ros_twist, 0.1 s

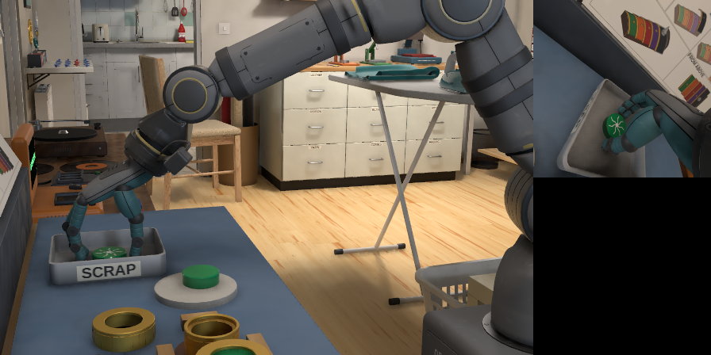R 567 -179 38, 0 0 -100, 97 -26 0, 51, tips 13 7 105, 18 71 106, 3 71 105. Camera 585 605 306, -26 -94 -23, -96 26 1

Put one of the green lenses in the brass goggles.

twist: {linear: {x: -0.006, y: 0.013, z: 0.132}, angular: {x: 0.04, y: -0.04, z: 0.28}}
gripper: {position: 0.050}
thumb: {thumb_x: 0.000, thumb_y: 0.000, thumb_z: 0.000}
index: {index_x: 0.000, index_y: 0.000, index_z: 0.000}
middle: {middle_x: 0.000, middle_y: 0.000, middle_z: 0.000}
